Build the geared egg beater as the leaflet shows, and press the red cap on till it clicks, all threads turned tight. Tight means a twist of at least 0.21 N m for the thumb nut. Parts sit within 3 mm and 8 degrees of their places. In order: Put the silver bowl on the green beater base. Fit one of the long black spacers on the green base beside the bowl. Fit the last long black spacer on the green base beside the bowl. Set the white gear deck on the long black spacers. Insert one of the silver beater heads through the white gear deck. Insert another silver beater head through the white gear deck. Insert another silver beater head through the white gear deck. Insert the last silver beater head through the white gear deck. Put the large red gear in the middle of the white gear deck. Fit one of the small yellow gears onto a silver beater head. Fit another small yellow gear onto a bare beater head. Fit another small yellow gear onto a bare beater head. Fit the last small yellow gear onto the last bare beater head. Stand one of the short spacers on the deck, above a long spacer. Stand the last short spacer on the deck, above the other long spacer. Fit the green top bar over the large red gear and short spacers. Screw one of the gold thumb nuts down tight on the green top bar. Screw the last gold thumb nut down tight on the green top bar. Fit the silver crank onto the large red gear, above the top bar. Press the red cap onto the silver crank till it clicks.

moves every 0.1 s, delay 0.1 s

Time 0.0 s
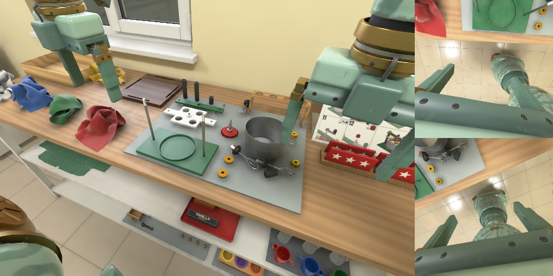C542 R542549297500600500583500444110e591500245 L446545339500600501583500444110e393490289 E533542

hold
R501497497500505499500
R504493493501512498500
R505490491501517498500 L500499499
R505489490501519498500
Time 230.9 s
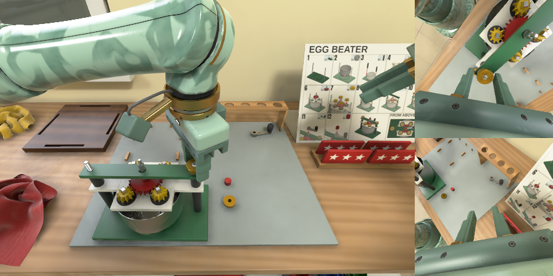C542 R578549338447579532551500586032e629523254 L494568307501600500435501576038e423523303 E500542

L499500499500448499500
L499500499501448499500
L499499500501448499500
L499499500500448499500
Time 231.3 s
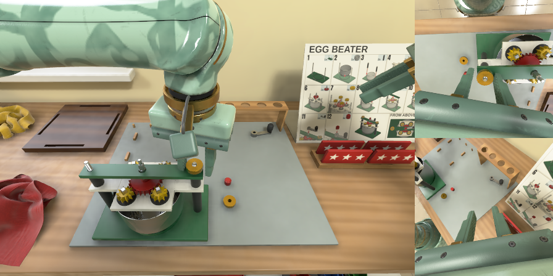C542 R578549338447579532551500586032e629523254 L494568307502600501400502507038e422513300 E500542

L499499499500448499500
L500499499500448499500
L500499499500448500500
L499500499500448500500
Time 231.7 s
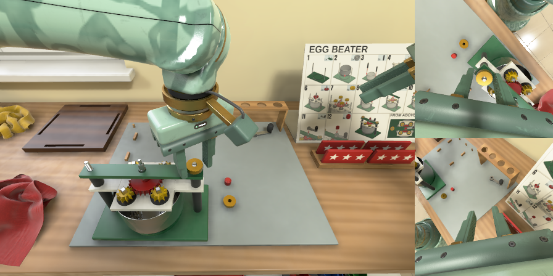C542 R578549338447579532551500586032e629523254 L494568307502600500424501435038e423503296 E500542

L499500499501448499500
L499499499501448499500
L499499499500448499500
L500499500500448500500
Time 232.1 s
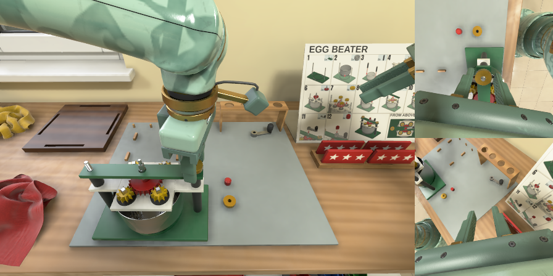C542 R578549338447579532551500586032e629523254 L494568307502600501493501400038e426494290 E500542

L500499500500448500500e508486490
L500499499501448499500e502495496
L499500499501448499500e499501500
L499499500500448499500e500499499
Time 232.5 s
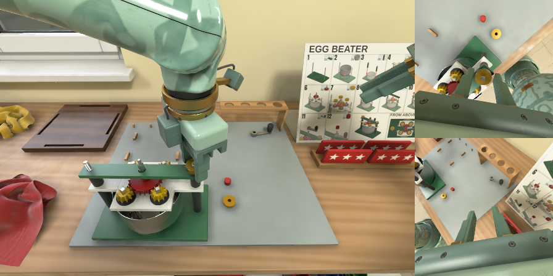C542 R578549338447579532551500586032e629523254 L494568307502600501566500425038e427490287 E500542

L500499500500448499500e501499499
L500499499501451500500e500500500
L500500499500470500500
L500500500500489500500
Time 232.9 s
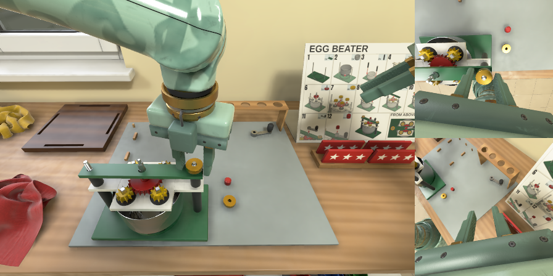C542 R578548338447579532551500586032e629523254 L494567307501600500598499480038e428489287 E500542

hold
L500499499500500500480
hold
hold
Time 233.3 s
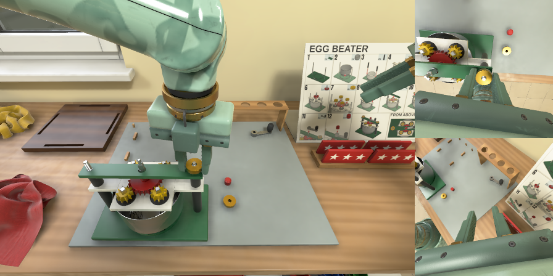C542 R578548338447579532551500586032e629523254 L494567307501600500598499482029e428489287 E500542

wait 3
L500500499500522500500
L500500499500544500500
L500499499499553500500
L501499499499553500500
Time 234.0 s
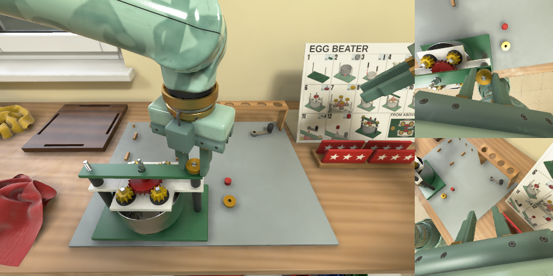C542 R578548338447579532551500586032e629523254 L494567307502600501583499444029e425496291 E500542

L501499499500553500500
L501499499500552500500
L501499499500552501500
L502499499500552501500
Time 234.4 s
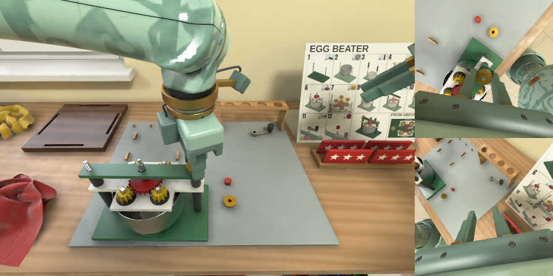C542 R578548338447579532551500586032e629523254 L494567307502600501518501402029e422506297 E500542

L502499499499553500500
L502499499499553500500
L502499499500552500500
L502499499500552500500
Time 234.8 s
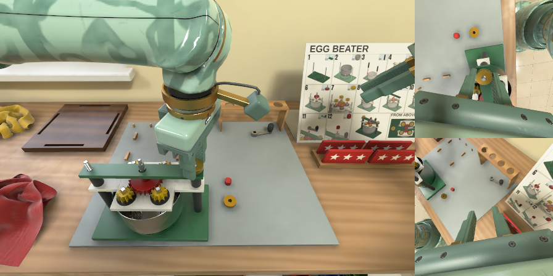C542 R578548338447579532551500586032e629523254 L494568307501600501443501418029e422516301 E500542

L503499499500553501500
L503498499500553501500
L503498499499552501500
L503498499500552501500e507526506
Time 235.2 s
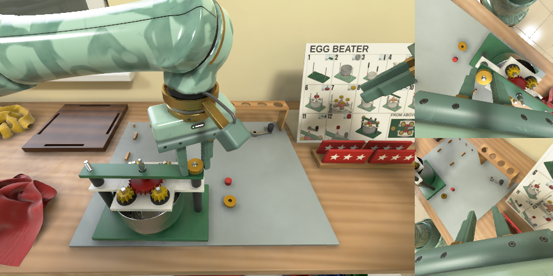C542 R578548338447579532551500586032e629523254 L494568307501600501401501483029e423526304 E500542

L503498499500552500500
L503498499500553500500e506518503
L503498499500553500500e503507501
L503498499500552501500e501500500
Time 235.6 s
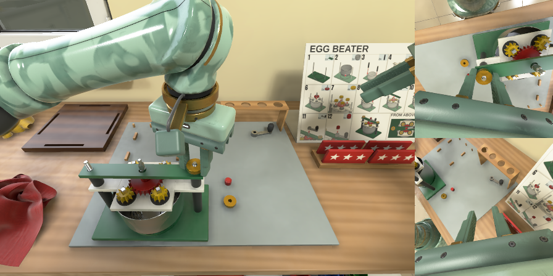C542 R578548338447579532551500586032e629523254 L493568307501600500418501558029e425534305 E500542

L503498499500552501500e501498500
L503498499500552501500e500498500
L503498499501552501500e500498500
L503498499501552500500
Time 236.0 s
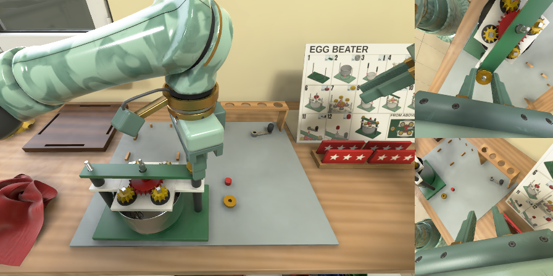C542 R578549338447579532551500586032e629523254 L494568307501600500483500599029e425533305 E500542

L503498499500552500500
L504498500500553500500
L504498500501553500500
L504498500501549500510
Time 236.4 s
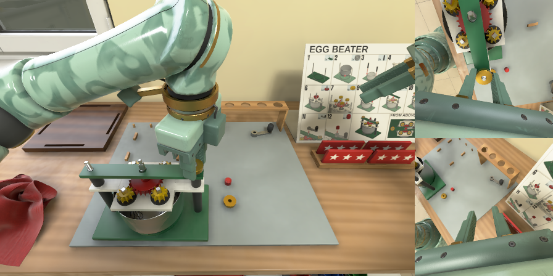C542 R578549338447579532551500586032e630523254 L493568307501600500558499581029e427541306 E500542

L504498500501530500509
L504498499500511500500
hold
hold
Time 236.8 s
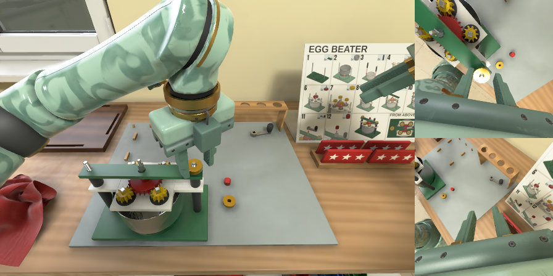C542 R578549338447579532551500586032e629523254 L494568307501600500584499554038e428543306 E500542

hold
L500500500500478499500
L499500500500456499500
L499499499500448499500
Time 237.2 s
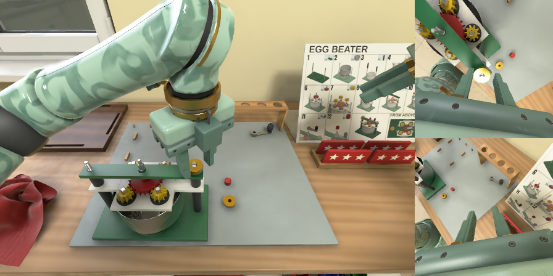C542 R578549338447579532551500586032e629523254 L494568307502600501570499572038e427539306 E500542

L499499499500448499500e492480498
L499499499500448499500
L500500499500448499500
L500499499500448499500
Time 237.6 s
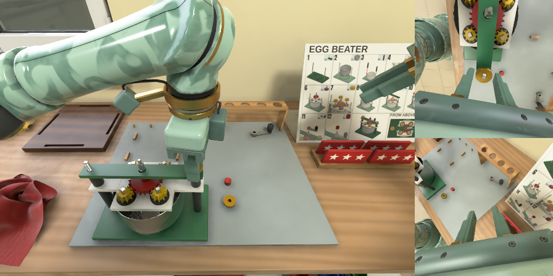C542 R578549338447579532551500586032e629523254 L494568307501600501498500600038e424530305 E500542

L499499499500448499500e495481496
L499499499500448499500
L499500500500448499500
L499499500501448499500
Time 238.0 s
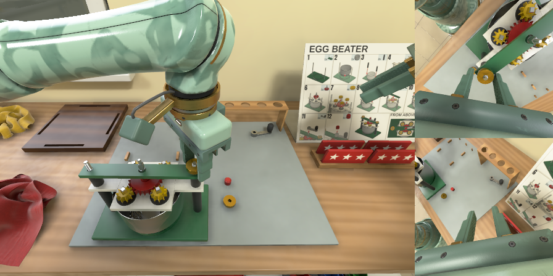C542 R578549338447579532551500586032e629523254 L494568307501600500428501569038e422520302 E500542

L499499499501448499500
L499499499500448499500
L499500499500448499500
L500500499500448499500
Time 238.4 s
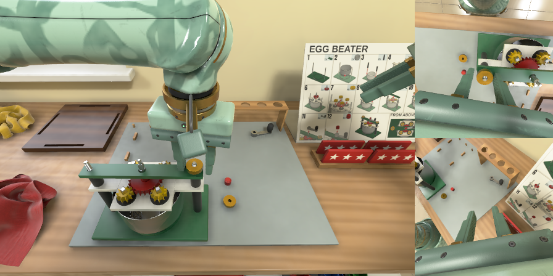C542 R578549338447579532551500586032e629523254 L494568307502600501400502497038e422510299 E500542

L500499499500448499500
L499499499500448500500
L499499499500448500500
L499499500501448499500
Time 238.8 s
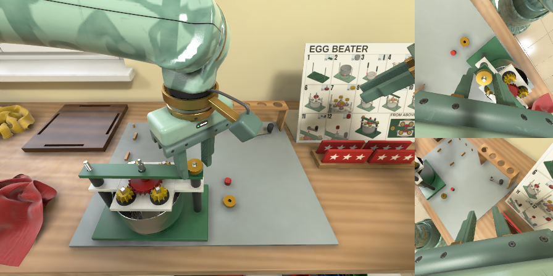C542 R578549338447579532551500586032e629523254 L494568307501600500432501427038e423500294 E500542

L500499500501448499500
L499500499500448499500e510476485
L499500499500448500500
L500499499500449500500e506489492
